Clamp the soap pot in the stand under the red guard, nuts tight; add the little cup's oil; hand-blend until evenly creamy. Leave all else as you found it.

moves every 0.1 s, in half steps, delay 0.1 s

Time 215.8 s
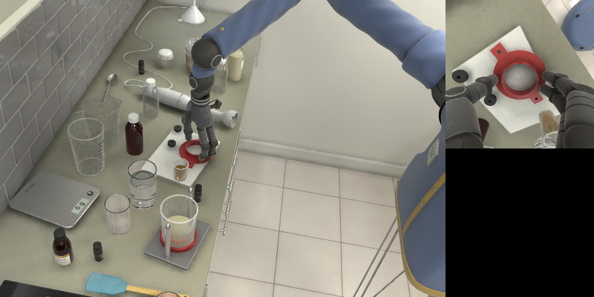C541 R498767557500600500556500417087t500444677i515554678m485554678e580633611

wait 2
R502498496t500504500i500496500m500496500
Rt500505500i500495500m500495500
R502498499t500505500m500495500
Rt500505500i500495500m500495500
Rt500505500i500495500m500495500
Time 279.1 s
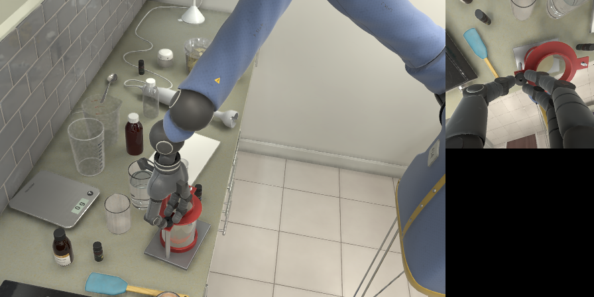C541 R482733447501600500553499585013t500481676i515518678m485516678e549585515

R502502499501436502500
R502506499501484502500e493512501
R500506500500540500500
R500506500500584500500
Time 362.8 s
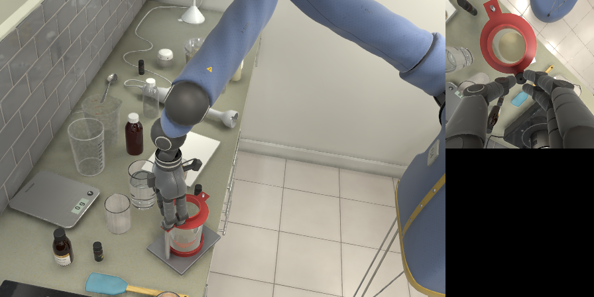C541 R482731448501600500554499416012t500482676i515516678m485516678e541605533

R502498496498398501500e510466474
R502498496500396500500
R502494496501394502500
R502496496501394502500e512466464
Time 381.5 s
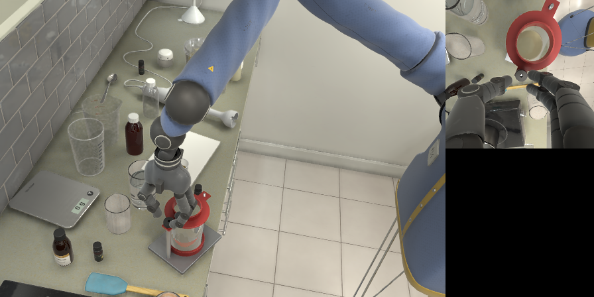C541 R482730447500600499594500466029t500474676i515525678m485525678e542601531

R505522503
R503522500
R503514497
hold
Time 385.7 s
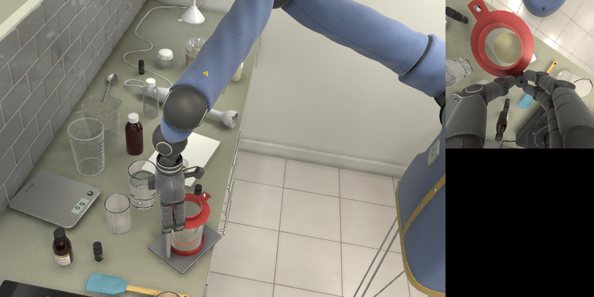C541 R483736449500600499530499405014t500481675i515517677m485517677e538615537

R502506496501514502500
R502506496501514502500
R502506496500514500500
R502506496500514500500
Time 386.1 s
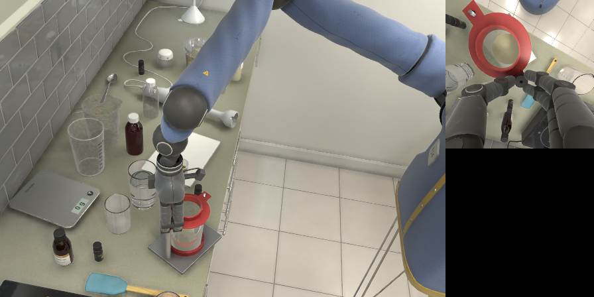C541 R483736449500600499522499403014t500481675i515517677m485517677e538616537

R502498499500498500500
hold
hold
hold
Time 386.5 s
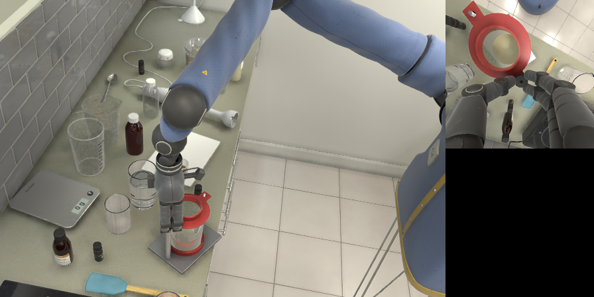C541 R482736449500600499522499403014t500481675i515518677m485517677e538616537

hold
R503498495
R503496495t500521491i500483494m500484494
Rt500507497i500494498m500494498
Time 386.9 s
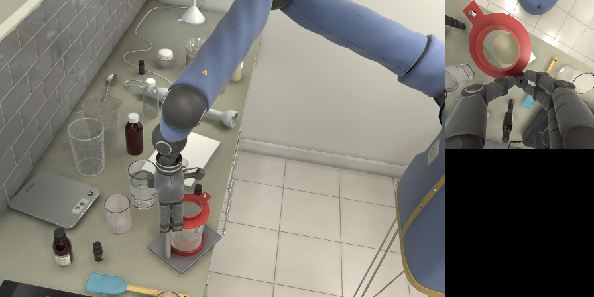C541 R482736449500600499522499402014t500481675i515518677m485517677e538616538

Rt500499500i500501500m500501500
Rt500498500i500502500m500502500
Rt500498500i500504500m500503500
Rt500498500m500503500
hold
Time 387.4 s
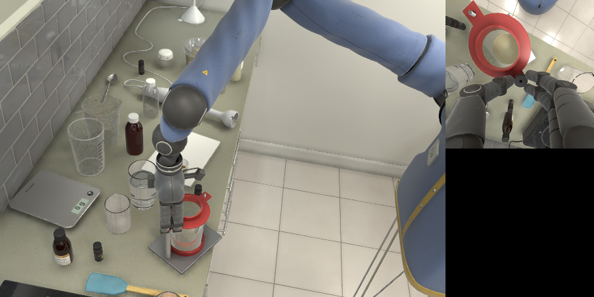C541 R483735449500600499522499402020t500477676i515521678m485520677e538616538

R502498499
R502498499500494500500
R502498499500464500500i500502500m500502500
R500498497501430502500t500499500e504478486
R500498497501412502500t500498500i500502500m500502500
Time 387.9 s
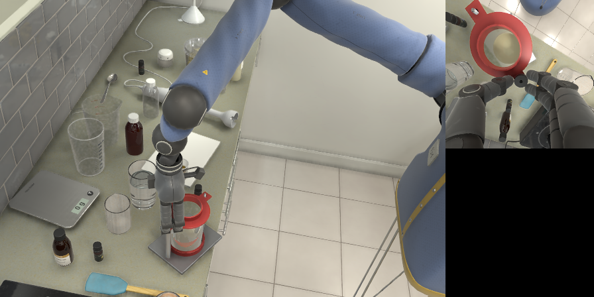C541 R483735449500600499531499405023t500476676i515522678m485522678e538615537

R502496496500408500500e505470478
R500496497500410500500i500501500
R500498497500416500500m500501500
R502498496500446500500
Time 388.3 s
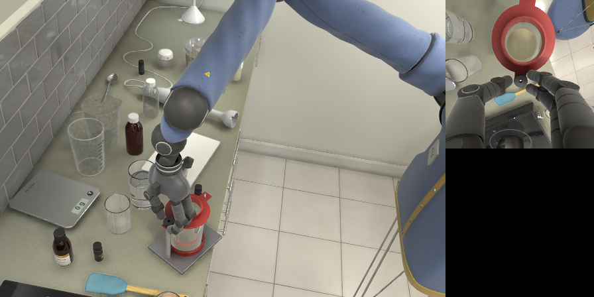C541 R482735449501600499583499444027t500474676i515524678m485524678e540608533

hold
R500498497500496500500
Rt500503500i500496500m500497500
Ri500495500m500496500
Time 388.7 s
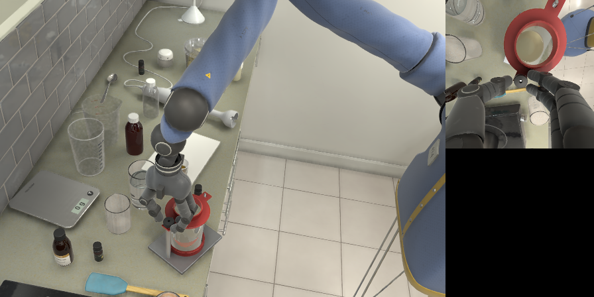C541 R482735448501600500594499466027t500474676i515524678m485524678e540606532

Rt500503500
Rt500503500i500495500m500496500
Rt500503501i500499500m500496500
Rt500503501m500501500
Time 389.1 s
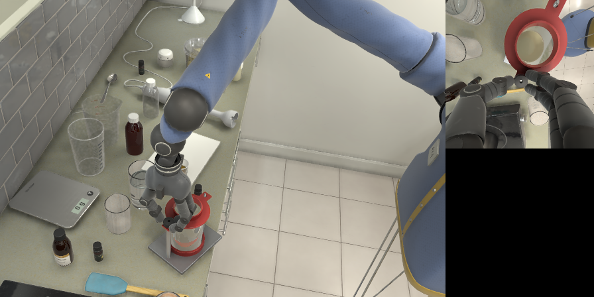C541 R482735448501600500594499466020t500478676i515520678m485521678e540606532

Rt500509497i500492497m500493498
R503498497t500519491i500483493m500484494
Rt500527485i500475489m500476490
R503500497i500477490
R503504497500502500500t500527486i500476490m500478491
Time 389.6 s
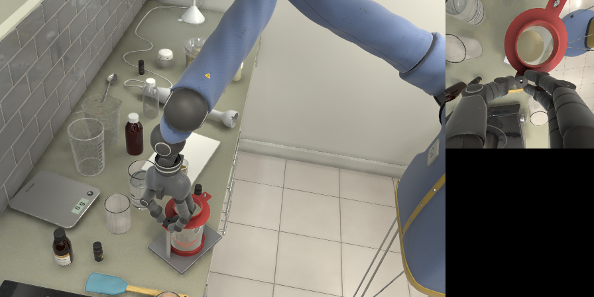C541 R482736448501600499594499466015t500481675i515518677m485518677e540606532

R503504497500510500500t500527487e497506497
R503506497501520502500i500477491
R503506497501526502500
R503506497500528500500
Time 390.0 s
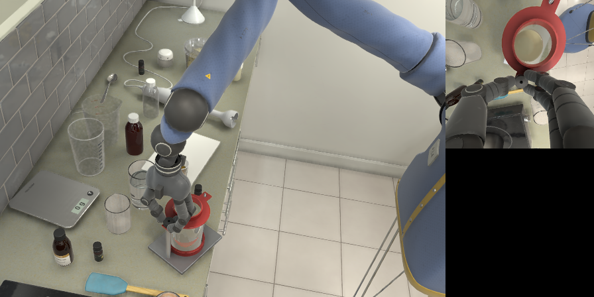C541 R482736449500600500590500457014t500481675i515517677m485518677e540606532

R503506497500530500500
R502506496500532500500
R502506496500532500500
R502504496500532500500i500481492
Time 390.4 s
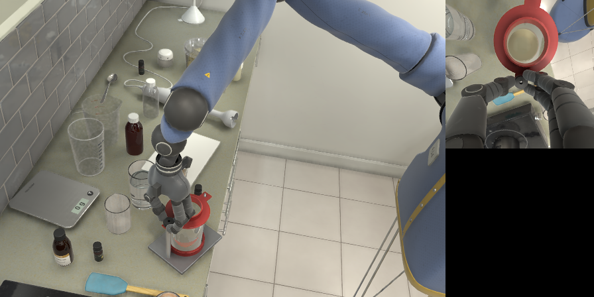C541 R482736449501600499580499439013t500481675i515515677m485519677e540609534

R501504494501532502500
R502504496501532502500
R502504496500532500500i500483493m500476490
R502504496500532500500e494514499
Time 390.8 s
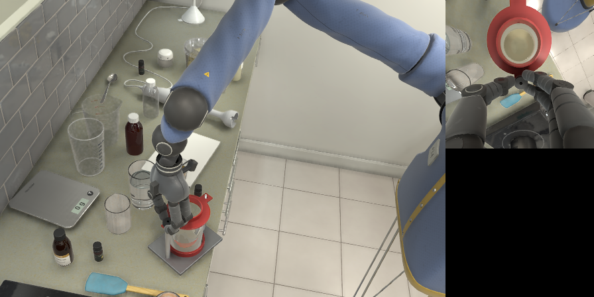C541 R482736449500600499565499424013t500481675i515513676m485519677e539611535

R502504496502526499500
R503504497503518500500
R503504497501514502500
R503504497500512500500i500485494m500475490
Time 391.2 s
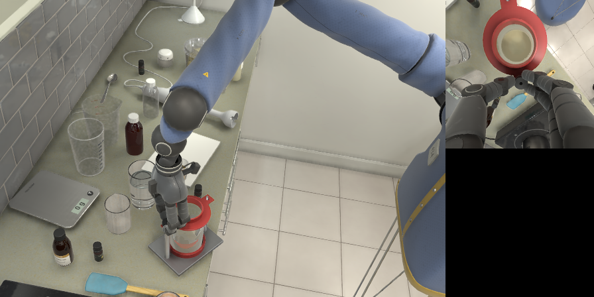C541 R482736449500600499554499416013t500480675i515513676m485520678e539612535

R503504497500514500500
R503504497500516500500
R503504497502522499500
R502504496502526499500
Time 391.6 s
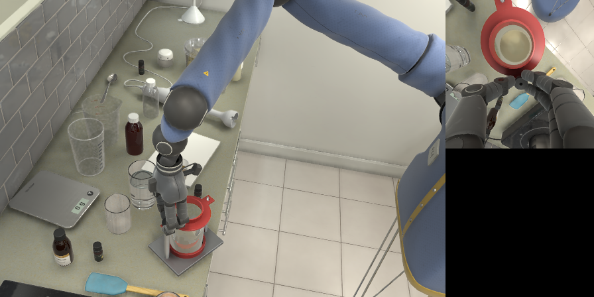C541 R482736449500600499547499412013t500481675i515512676m485521678e539613537

R502504496t500528486i500488495m500473489
R500504497501508502500
hold
hold
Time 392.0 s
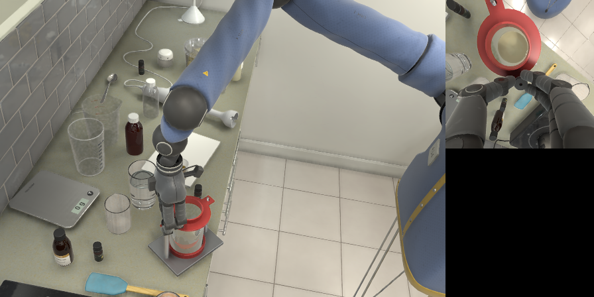C541 R482736449500600499538499407012t500481675i515510676m485521678e538615537

R502504496502506499500
R503506497502510499500i500490496
R503506497502512499500
R503506497503512500500
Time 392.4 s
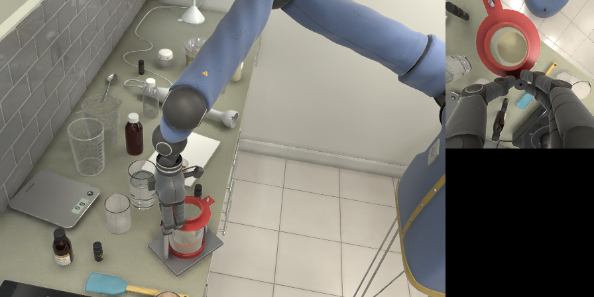C541 R482736449500600499534499406012t500481675i515510676m485521678e538615537

R503506497503510500500
R503506497500510500500i500492497m500472488
hold
hold
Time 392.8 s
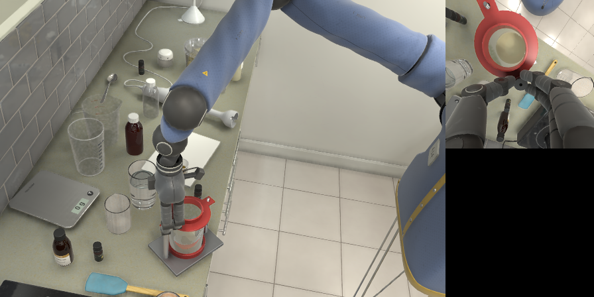C541 R482736449500600498528499404012t500481675i515510676m485521678e538616538

hold
hold
hold
R503506497503506500500
R503506497503510500500
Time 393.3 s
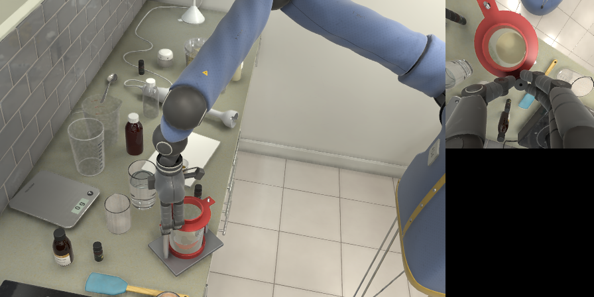C541 R482736449500600498528499404012t500481675i515510676m485521678e538616538

R503506497502512499500
R503506497502512499500
R503506497502512499500i500494497m500471487
R505506496502510499500
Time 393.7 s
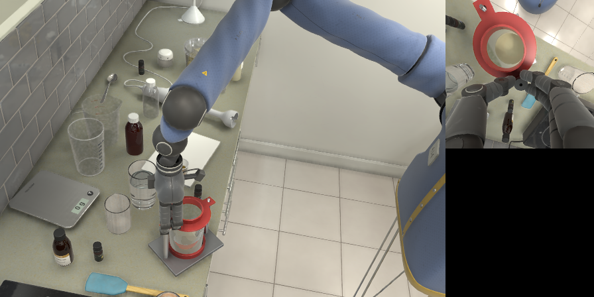C541 R482736449500600499521499402011t500481675i515509676m485521678e538617538

hold
hold
hold
Ri500495498
hold
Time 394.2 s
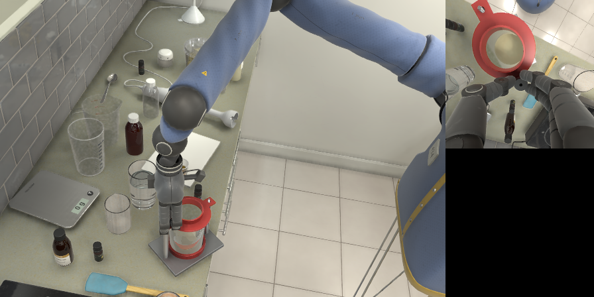C541 R482736449500600499518499402011t500481675i515509675m485521677e538617538

R503506497
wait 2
R503502497
R503500497t500521490i500496499m500477491
Rt500507498i500499500m500492498
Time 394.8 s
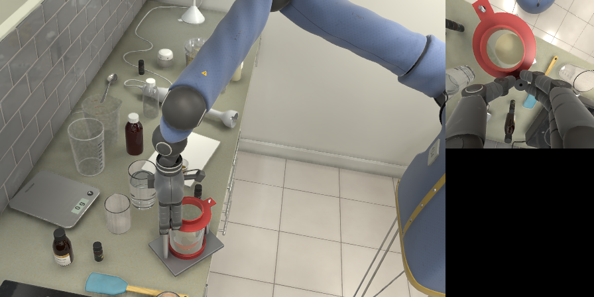C541 R482736449500600499518499402011t500481675i515509675m485522677e538617538

R505500496t500499500i500501500m500501500
Rt500498500i500502500m500502500
R503500497t500497500i500503500m500503500
Ri500504500
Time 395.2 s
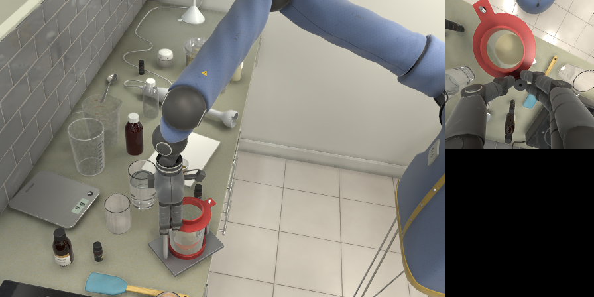C541 R483736449500600499518499402015t500479676i515510676m485523678e538617538

R502500496500502500500t500498500
Ri500503500
R502496499t500495500i500506500m500502500
R502486499t500491500i500513501m500503500
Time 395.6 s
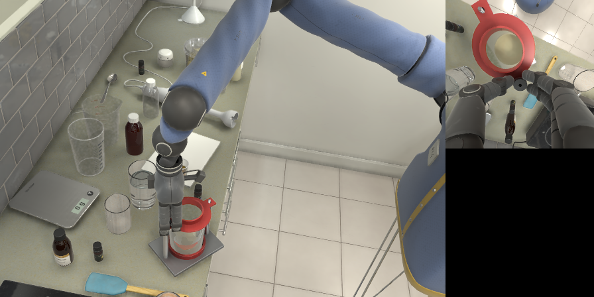C541 R483736449500600499517499401020t500477675i515514676m485525678e538617538

R503472497t500492501i500513502m500503500e506478495
R503458497t500496501i500511502e511456486
R503454497m500502500e516446485
R502462496e513460487
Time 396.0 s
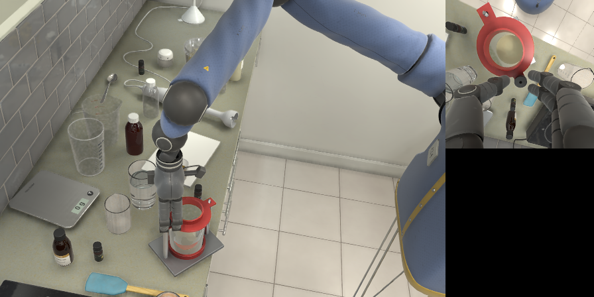C541 R483732449500600499517499401036t500469676i515526677m485528678e539612537

R502474499e505484493
R500486497
hold
hold
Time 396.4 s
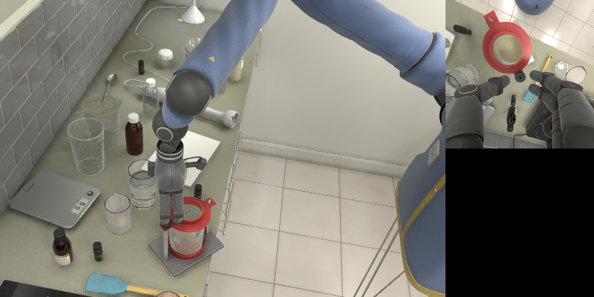C541 R483726449500600499517499401037t500469676i515529678m485530678e541606536

hold
hold
R503488510501498502500
R501482530501494502500
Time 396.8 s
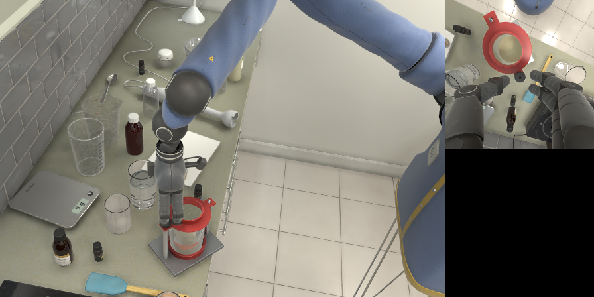C541 R483726449500600499517499401037t500469676i515529678m485530678e541606536

R501488561500486500500
R500498590500480500500e523494564
R500506608500478500500e528494573
R501508610500478500500e529498574
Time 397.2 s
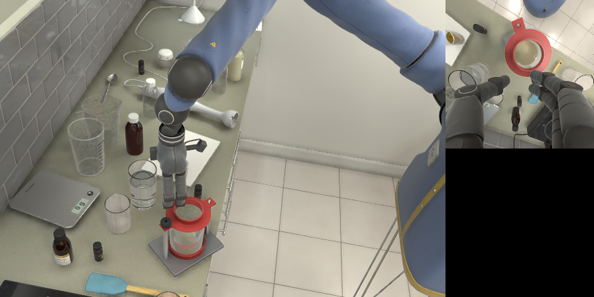C541 R482724464500600499528500404037t500469676i515529678m485530678e545604546

R501510607500476500500e529500571
R499508607501476502500e531500567
R500508608503476500500e531502565
R501508610503476500500e533502563
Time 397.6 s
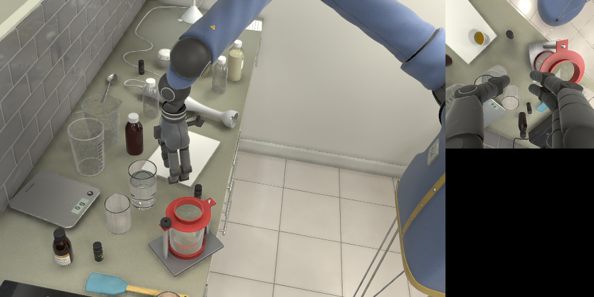C541 R482727487499600499544499410037t500469676i515529678m485530678e552602561

R500510608500478500500e533502560
R500512608500478500500e534504558
R500516605501476502500e533506553
R500520605501476502500e528530560
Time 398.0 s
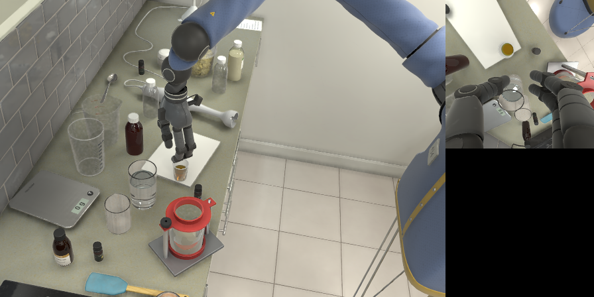C541 R481730511500600499559499419037t500469676i515529678m485530678e560602575

R502526604503478500500e526548567
R502532604503478500500e524544558
R499534601501476502500e524544555
R499534601500476500500e525552557
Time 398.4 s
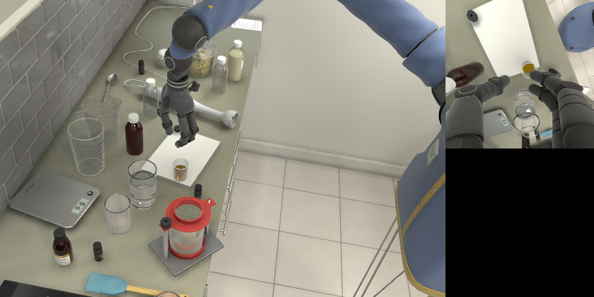C541 R481736534499600499572500430037t500469676i515529678m485530678e567608588

R503534603502478499500
R502534601503478500500
R499534601501476502500e525548547
R500534602501476502500e525552547
